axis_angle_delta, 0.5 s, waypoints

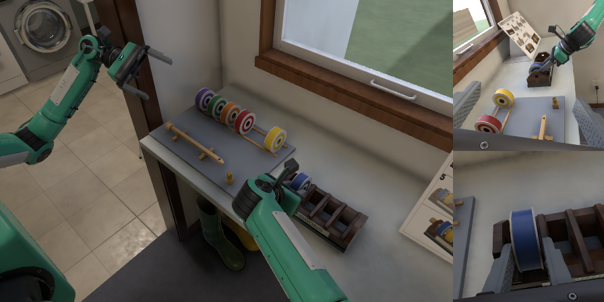R 652 -268 80, 81 -6 -59, -7 -100 0, 34. L 602 162 275, 20 -96 -18, -91 -11 -40, 110. Camera 168 -473 741, 52 47 -71, 64 -76 -3

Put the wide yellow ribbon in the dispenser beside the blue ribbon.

right position: -2.4 3.7 3.7; rotation: 0.16 0.98 0.10 1.0; gripper: 5.5
left position: -0.1 0.0 0.1; rotation: -0.16 -0.99 0.04 0.1
